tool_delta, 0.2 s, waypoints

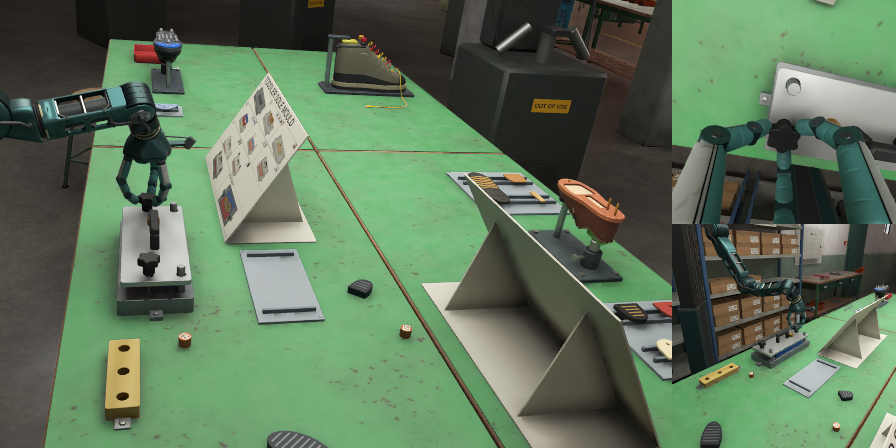R -340 642 1348, -1 100 0, -6 0 -100, 34, tips 0 -25 152, 21 12 152, -22 13 152. Base. Camera 746, 5 44 90, 99 -11 0

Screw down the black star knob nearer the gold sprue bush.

R499500499501501588501t500499500i501500500m499500500 B500500500
